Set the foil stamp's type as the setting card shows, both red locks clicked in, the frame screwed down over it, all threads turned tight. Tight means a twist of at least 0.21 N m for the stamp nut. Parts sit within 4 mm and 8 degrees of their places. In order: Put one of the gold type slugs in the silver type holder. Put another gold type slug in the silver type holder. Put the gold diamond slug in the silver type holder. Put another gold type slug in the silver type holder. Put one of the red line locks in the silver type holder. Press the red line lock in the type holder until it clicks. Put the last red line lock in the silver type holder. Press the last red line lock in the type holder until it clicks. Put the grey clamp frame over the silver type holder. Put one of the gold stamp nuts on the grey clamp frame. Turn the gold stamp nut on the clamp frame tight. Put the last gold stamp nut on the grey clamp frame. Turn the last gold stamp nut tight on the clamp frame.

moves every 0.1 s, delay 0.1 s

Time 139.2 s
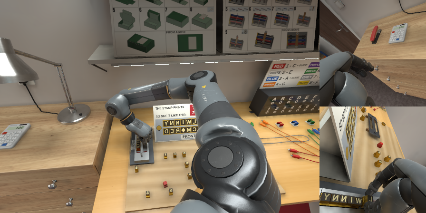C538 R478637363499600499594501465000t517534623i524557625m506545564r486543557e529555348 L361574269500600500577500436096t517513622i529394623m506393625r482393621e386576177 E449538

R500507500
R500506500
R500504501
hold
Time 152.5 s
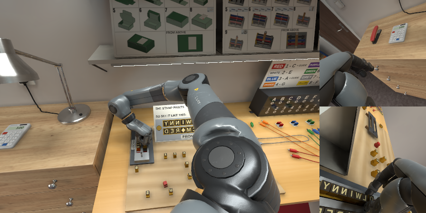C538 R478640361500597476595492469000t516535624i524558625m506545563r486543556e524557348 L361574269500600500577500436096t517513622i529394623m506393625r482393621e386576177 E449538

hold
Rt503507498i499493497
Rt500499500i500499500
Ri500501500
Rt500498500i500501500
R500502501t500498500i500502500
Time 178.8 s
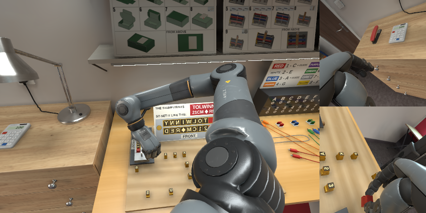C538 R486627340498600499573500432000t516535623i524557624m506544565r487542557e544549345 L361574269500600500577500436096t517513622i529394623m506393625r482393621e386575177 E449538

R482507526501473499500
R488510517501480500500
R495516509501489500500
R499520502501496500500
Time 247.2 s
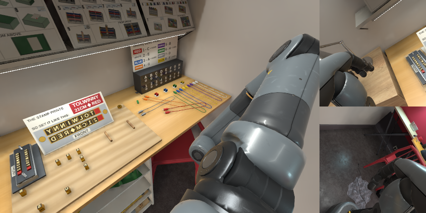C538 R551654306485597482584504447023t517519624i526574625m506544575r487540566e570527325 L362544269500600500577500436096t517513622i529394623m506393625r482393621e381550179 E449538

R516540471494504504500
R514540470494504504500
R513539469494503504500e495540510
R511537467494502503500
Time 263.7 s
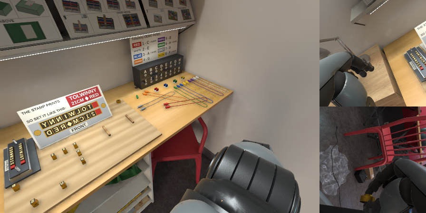C538 R566714239464583457578501437000t517535623i525558625m506545563r486543556e568598314 L362542269500600500577500436096t517513622i529394623m506393625r482393621e381550180 E449538

R500481500e500481499 L500481500e500480499
R500485500e500483497 L500485500e500483498
R500490500e500488496 L500490500e500487498
R500494500e500493498 L500494499
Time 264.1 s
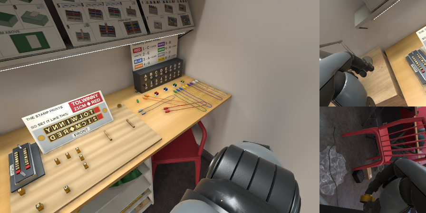C538 R566716239464583457578501437000t517535623i525558625m506545563r486543556e568598313 L362543269500600500577500436096t517513622i529394623m506393625r482393621e381550180 E449538

L500498499
hold
hold
hold
R499492511501500499500
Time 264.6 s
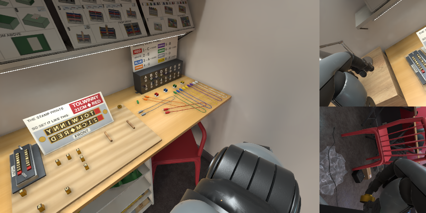C538 R566716239464583457578501437000t517535623i525558625m506545563r486543556e568598313 L362544269500600500577500436096t517513622i529394623m506393625r482393621e381550179 E449538

R498483524502500498500
R498475536502500498500
R498471541503499497500t503514495i499485494
R497469544504499497500
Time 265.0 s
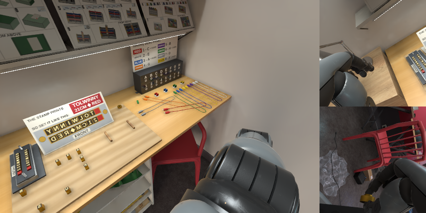C538 R565708251466585459578501437000t517535623i525558625m506545563r486543556e568590320 L362544269500600500577500436096t517513622i529394623m506393625r482393621e381550179 E449538

R496467543503500497500
R495466542503500497500
R494466542504500496500
R493465541504501496500 L500500500
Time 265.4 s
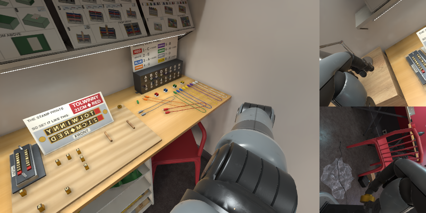C538 R563694270471589464578501438000t517535623i525558625m506545563r486543556e567572330 L362544269500600500577500436096t517513622i529394623m506393625r482393621e381550179 E449538

R492464540504501497500
R491462538505501496500
R489461537505501496500
R486459536506501496500
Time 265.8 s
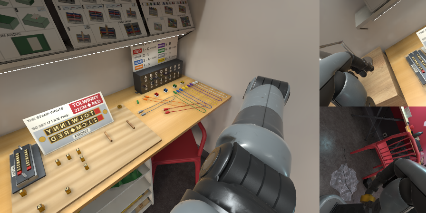C538 R560678287476593471577500436000t517535623i525558625m506545563r486543556e568552333 L362544269500600500577500436096t517513622i529394623m506393625r482393621e381550179 E449538

R485458534506501495500
R482457533506502495500
R480457532506503495500
R478458530506503495500
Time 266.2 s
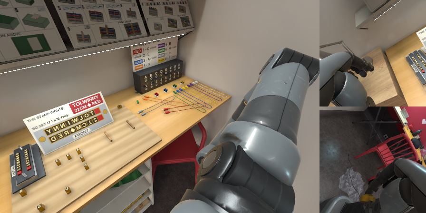C538 R553659303482596481575501434000t517535623i525558625m506545563r486543556e570533328 L362544269500600500577500436096t517513622i529394623m506393625r482393621e381550179 E449538

R476460529506503495500
R473462528505503494500
R470465528504504494500
R467469527504505494500
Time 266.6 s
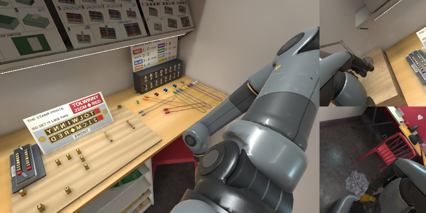C538 R542642316489599490572500431000t517535623i525558625m506545563r486543556e571523322 L362544269500600500577500436096t517513622i529394623m506393625r482393621e381550179 E449538

R464472526503505493500
R460476525502505494500
R457480525502506494500
R455484524502507495500
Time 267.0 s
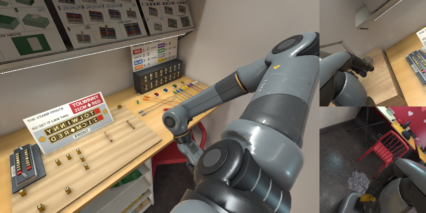C538 R526631327498600494566497425000t517535623i525558625m506545563r486543556e569525325 L362544269500600500577500436096t517513622i529394623m506393625r482393621e381550179 E449538

R452486524502507497500
R450488524502508498500
R448490523503509500500e473524522
R446491523504509503500e471518519
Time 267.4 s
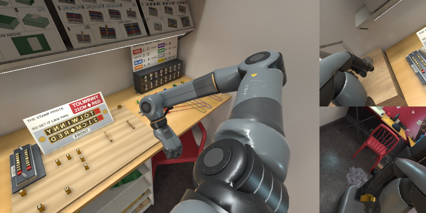C538 R505625338502600496556496418000t517535623i525558625m506545563r486543556e561537336 L362544269500600500577500436096t517513622i529394623m506393625r482393621e381550179 E449538

R444491523505510505500
R443493523507511507500
R444495523509511508500
R447500522509510509500
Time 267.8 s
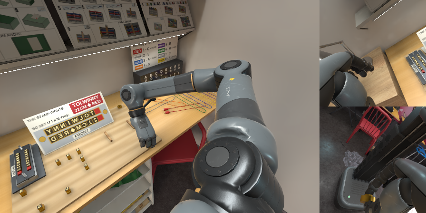C538 R481622348495600505543507410000t517535623i525558625m506545563r486543556e548545343 L362544269500600500577500436096t517513622i529394623m506393625r482393621e381550179 E449538

R451507521509509509500t503513496
R458518519508507507500
R466527517506505506500
R479530513
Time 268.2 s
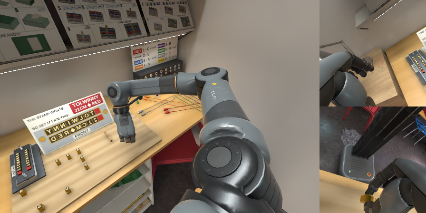C538 R460627358486598517530521407000t517535623i525558625m506545563r486543556e536552347 L362544269500600500577500436096t517513622i529394623m506393625r482393621e381550179 E449538

R490526509
R497516505
R500505501
hold
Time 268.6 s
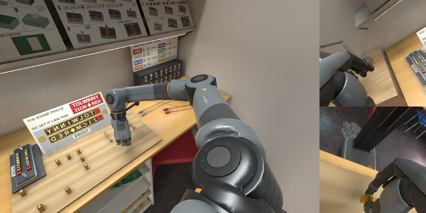C538 R456636361485597519528523407000t517535623i524558625m506545563r486543556e529558347 L362544269500600500577500436096t517513622i529394623m506393625r482393621e381550179 E449538

hold
R500508500500500499500
R499515500499499498500
R499516500498498498500
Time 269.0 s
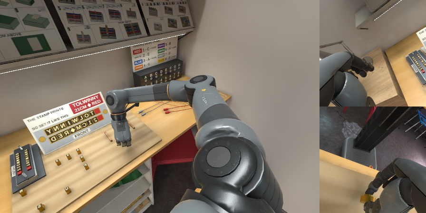C538 R456638361485597519529522407000t517535623i524558625m506545563r486543556e529558348 L362544269500600500577500436096t517513622i529394623m506393625r482393621e381550179 E449538

R500514501
R501511500
R501507499
R500503500
